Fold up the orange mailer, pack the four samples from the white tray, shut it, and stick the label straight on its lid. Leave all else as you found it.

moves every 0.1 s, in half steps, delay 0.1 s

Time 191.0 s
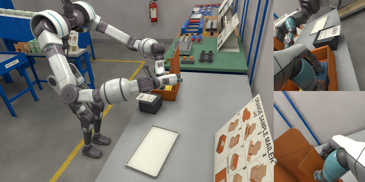C531 R546652538533540585594490468019t521538653i530578654m506576654e391651509 L525675563500600500490501600025t521465653i530420655m506419654e481638691

Rt501506498i500494499m500499499
R506502501t501506499
Rt501506499i500496499
R504502500i500496499m500499500
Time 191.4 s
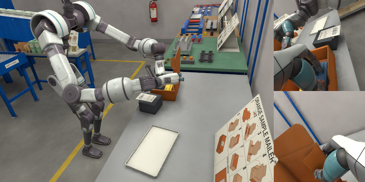C531 R547652540533540585594490468013t521541652i530574654m506575653e392651510 L525675563500600500490500600025t521464653i530420655m506419654e481638691

R503502502t501506498i500495499m500498500
Rt501506498i500495499
Rm500498500
Rt501505499i500496499
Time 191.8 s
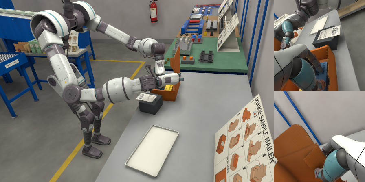C531 R548652540533540585594490468008t521544651i530572653m506573653e392651510 L525675563500600500491500600025t521464653i530419655m506419654e481638691

R503502502
Rm500499500 Lt500501501
Rt501506499i500496499
Rt501508498i500494498m500498499
Rt502510497i500492498m500498499
R503502499t501508497i500494498
R498502496t500502499i500498499m500500501
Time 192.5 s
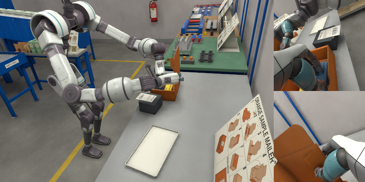C531 R548652540534540585594490468005t521546652i530571654m506571653e393651510 L525675563500600500491500600025t521464654i530419655m506419654e481638691

R490502489t500499500i500501500m500501501 Lt500502500
R483500481t500499500m500502500
R480500474t500499500i500501500
R480500472t500499500m500501499
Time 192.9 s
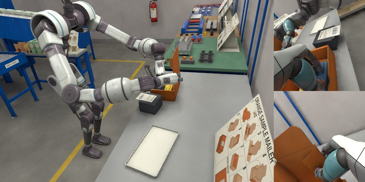C531 R545652538533540585594490468011t521543652i530574654m506574654e389651509 L525675563500600500491500600025t521464653i530419655m506419654e481638691

R478500471t500498500i500501499m500502499
R472498458t500493500i499506499m500507499
R465496442t501487501i499511500m500512500
R461496433t501485501i499516500m500515500
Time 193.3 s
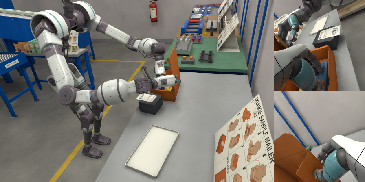C531 R539651530534540585594490468022t521537652i530580654m506580653e383650505 L525675563500600499491501600025t521464653i530419655m506419654e481638691

R463496436t500487501i500515500m500512501
R480500460i500508500
Ri501502501
hold
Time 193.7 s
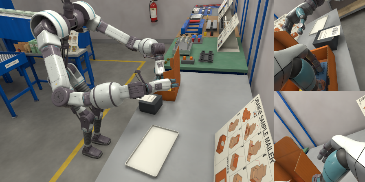C531 R532650520534540585594490467052t521523653i529595654m506594654e379650502 L525675563500600500490500600025t521465653i530420655m506419654e481638691

R503502499i500499500
R501502498
hold
Lt500502501
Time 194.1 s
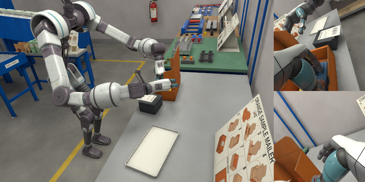C531 R532650520533540585594490468052t521522653i530594654m506594654e379650502 L525675563500600499491501600025t521465653i530419655m506419654e481638691

R501504498
hold
hold
hold
R488460497480496495500e486472469 L502498501t500506500i501495500m500497500
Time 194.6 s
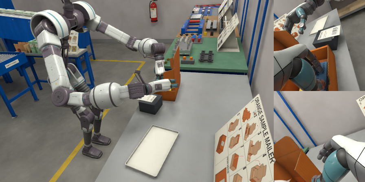C531 R532650520533540585594490468052t521522653i530594654m506594654e379650502 L525675563500600500491500600025t521464653i530419655m506419654e481638691

R474418496459492487500e474450445 L501476503t500511500i501491500m500494500
R469394493449492484500 L501434505t500516500i500487500m500491500
R470402503451494485500 L503412518t500510500i500490500m500490500
R489406514454496480500 L514432555498502503500t500508500i499492500m500489500
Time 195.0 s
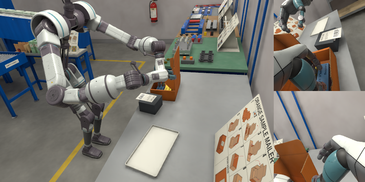C531 R527634518534560572594474477052t521522653i530594654m506594654e374638491 L526666564500600499491501600047t521477653i530408655m506411655e484634693

R512418526455500478500 L523472590496502507500t500507500i500492500m500489500
R538428541457506474500 L529498608497500510500t500509500i500491500m500489500
R555432552460510469500 L532502610497500510500t500510500i500490500m500489500
R561440555463512469500 L530504611497500510500t500511500i500489500m500489500
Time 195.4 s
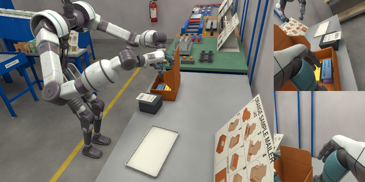C531 R532617524548574548587452488052t521522653i530594654m506594654e380634489 L531659583496600497491503600069t521487654i530397655m506397655e482632710

R562444553466512468500 L528506610498500508500t500511500i500489500m500490500e482488582
R562442553466512468500 L529504608498500508500t500510500i500490500m500491500e481484579
R561448557466514468500 L533504605497500510500e481486568
R560454568469514466500 L548508596495496516500e486488543
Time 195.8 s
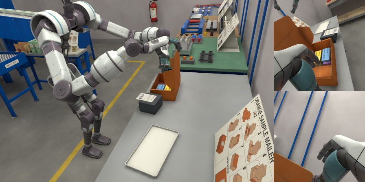C531 R546604534568570523572431497052t521522653i530594654m506595654e395638499 L537660606491599494491505599096t521500654i530383655m506384655e478630726

R555468577475514464500 L566514576497492521500
R542488586484514465500 L589520530499488530500
R532508591494512464500 L601524486499484537500
R525518587500510465500 L600522464500482535500
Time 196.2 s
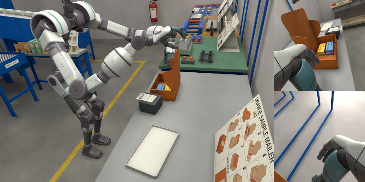C531 R557596551585552506552415503052t521522653i530594654m506595654e405654523 L552662618473596489483506598099t521502654i530382655m506383655e482627718

R521518582502508469500 L592520462501484531500
R513514564502506478500 L576520459498484527500
R504510533 L556524452499484525500
R500506504500500496500 L544530442500484523500
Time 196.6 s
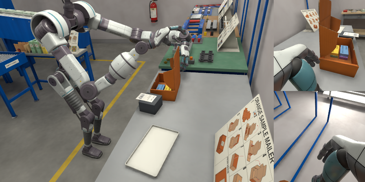C531 R562598566594535502535406501052t521522653i530594654m506595654e407665547 L569667610452586482471503596099t521502654i530382655m506382655e492621692

R500504496501500498500 L519536425497482521500
L490544411496482519500
L462538410497486512500e481540477
L442518417499490506500e472556516
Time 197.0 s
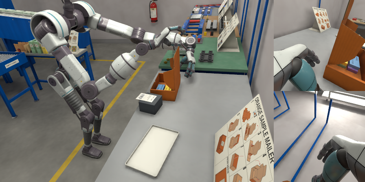C531 R562599565594534502534406501052t521522653i530594654m506595654e407665547 L570674593441576473459500591099t521502654i530382655m506382655e492620676

R498500503 L440508444498494503500e471556534
L454500475
L474502494
L491502499
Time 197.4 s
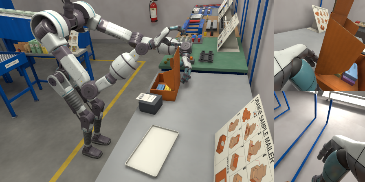C531 R561598566594534502534406501052t521522653i530594654m506595654e407665547 L560675584440575471456500590099t521502654i530382655m506382655e487629683

L497502498
hold
hold
hold
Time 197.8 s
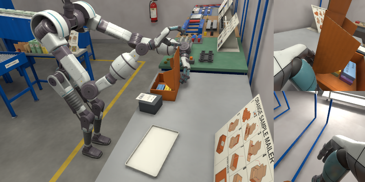C531 R562599566594534502534406501052t521522653i530594654m506595654e407665548 L559676584440574471456500590099t521502654i530382655m506382655e487630683

hold
R499498502 L502500501
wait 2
L500500500
hold
R500506500
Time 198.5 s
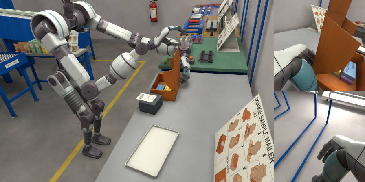C531 R561598566594534502534406501052t521522653i530594654m506595654e407665548 L559676584440574471456500590099t521502654i530382655m506382655e487629683

R499524502
R495538501
R486534504
R480526507
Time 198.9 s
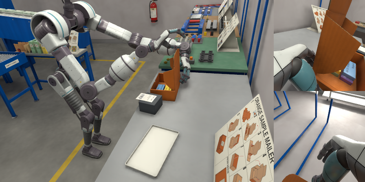C531 R560604567594534502534406501049t521525653i530594654m506595654e403668549 L559676584440574471456500590099t521502654i530382655m506382655e487629683

R485528505t500496500 L497500501
R496534502t501492500 L497502501
R505542499t501487501 L499502502
R508548498t501481502 L499504502i500501500
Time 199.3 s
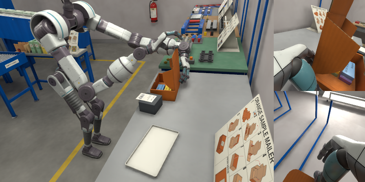C531 R557607567594534502534406501034t521540650i530594654m506595654e400670550 L558675584440574470456500590099t521502654i530381655m506382655e487630683

R510556499t501473503 L500504500
R512562500501500503500t501466504
R509560501500500507500t501463504 Li501504501
R503538502500500512500t500475500 Li501505501
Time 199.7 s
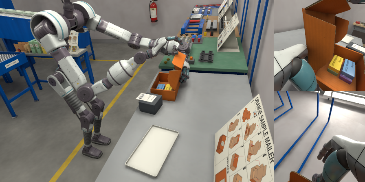C531 R558617568593537502537407501058t523516653i530594654m506595654e397672551 L559676584440574470455500589101t521502654i530379654m506382655e487631684

R500526504499500525500t500486499 Li501506501
R497520505499500532500t499493500
R499512502499500521500t498497500 Li500505501
Rt497501500
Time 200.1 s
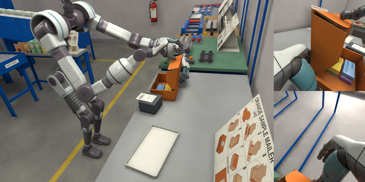C531 R556621569585552502552415501065t524509653i530594654m506595654e398669546 L558675584440574470455500590099t521502654i530381654m506382655e487630684

Rt496503500
R503502499500500500500t496503500 Li500504500
Rt496504500
Rt497503500
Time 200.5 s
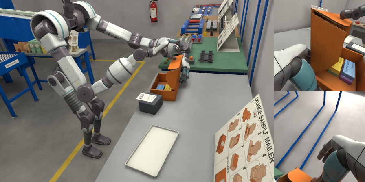C531 R557622569585553502553415501058t522516653i530594654m506595654e399669546 L558675584440574470456500590099t521502654i530382654m506382655e487630684

Rt498502500 Li500504501
Rt498501500
Li501505501
Rt499499500
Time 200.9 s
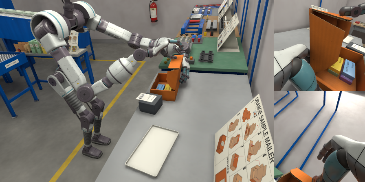C531 R557622569585553502553415501052t520522653i530594654m506595654e399669546 L558675584440574470455500590099t521502654i530382655m506382655e487630684

Rt499499501
hold
hold
Rt500496500
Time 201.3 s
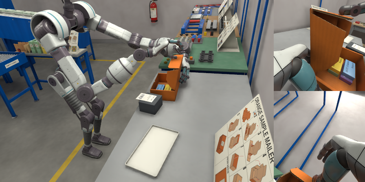C531 R557622568585553502553415501050t520524654i530594654m506595654e399669546 L558675584440574470455500590099t521502654i530383655m506382655e487630684

R500502500499500506500
R500504504500500528500 L502500501
R498506508500500547500t500495500
R497510510498500555500t500494500 L503500499i499503501
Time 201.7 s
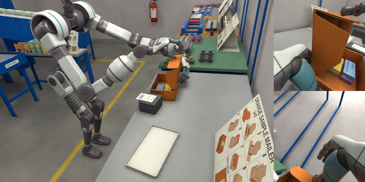C531 R556623569573568502568426501050t520524653i530594654m506595654e404664541 L558675584440574470456500590098t521502654i530384655m506382655e487630684

R495514509497500556500t501494500 Li499502500
R497516510499498557500 L502502501i499501500
R499516509499498557500e576428478
R502520508499500557500e575412463 Li500499500
